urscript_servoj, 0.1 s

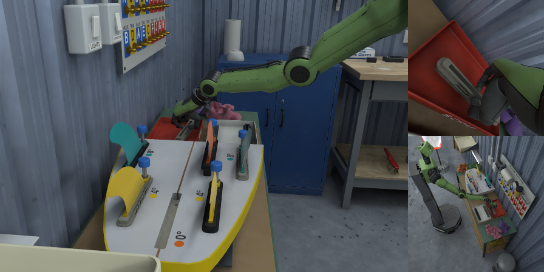R joints 40 25 36 -41 -8, 634 -497 39, -9 -39 -92, 98 -17 -2, 6, tips 19 32 107, 19 60 108, 6 45 63, -10 44 56. Torso joints 778. Base. Camera 508 710 485, 5 -93 -36, -100 -6 1
servoj([0.7018, 0.4333, 0.6289, -0.7070, -0.1436])
rq_move(239)
set_thumb([0.019, 0.032, 0.107])
set_index([0.019, 0.060, 0.108])
set_middle([0.006, 0.045, 0.063])
set_ring([-0.010, 0.044, 0.056])
set_torso([0.778])
set_base([0.000, 0.000, 0.0000])

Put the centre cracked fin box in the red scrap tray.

servoj([0.7037, 0.4308, 0.6113, -0.6914, -0.1452])
rq_move(255)
set_thumb([0.018, 0.040, 0.103])
set_index([0.020, 0.051, 0.102])
set_middle([0.006, 0.044, 0.064])
set_base([0.000, 0.000, -0.0002])
